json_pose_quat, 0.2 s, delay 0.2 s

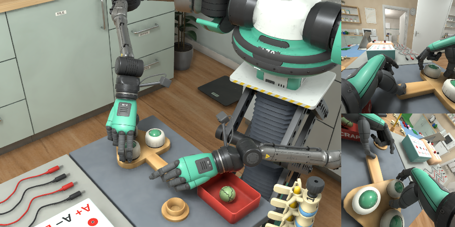R 479 -217 42, 0 -2 -100, 87 49 -1, 68, tips 15 5 125, 24 88 126, 6 88 125, -10 40 66, -22 39 59. L 504 -81 42, 19 -75 -64, -91 11 -40, 36, tips 17 -13 121, 15 -83 126, 7 -44 74, -10 -41 66, -22 -39 59. Base. Camera 1106 372 767, -66 -48 -58, -59 81 1
{"right": {"position": [0.479, -0.217, 0.042], "rotation": [0.003, 0.506, 0.862, -0.008], "gripper": 0.068, "thumb": [0.015, 0.005, 0.125], "index": [0.024, 0.088, 0.126], "middle": [0.006, 0.088, 0.125], "ring": [-0.010, 0.040, 0.066], "little": [-0.022, 0.039, 0.059]}, "left": {"position": [0.504, -0.081, 0.042], "rotation": [0.163, 0.537, -0.728, 0.394], "gripper": 0.036, "thumb": [0.017, -0.013, 0.121], "index": [0.015, -0.083, 0.126], "middle": [0.007, -0.044, 0.074], "ring": [-0.010, -0.041, 0.066], "little": [-0.022, -0.039, 0.059]}, "base": [0.000, 0.000, 0.000]}

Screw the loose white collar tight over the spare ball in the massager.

{"right": {"position": [0.481, -0.217, 0.042], "rotation": [-0.001, 0.230, 0.973, -0.004], "middle": [0.006, 0.089, 0.125], "little": [-0.021, 0.039, 0.059]}, "left": {"position": [0.505, -0.080, 0.033], "rotation": [0.158, 0.538, -0.730, 0.390], "gripper": 0.047, "thumb": [0.005, -0.001, 0.120], "index": [0.016, -0.084, 0.126], "little": [-0.021, -0.039, 0.059]}}
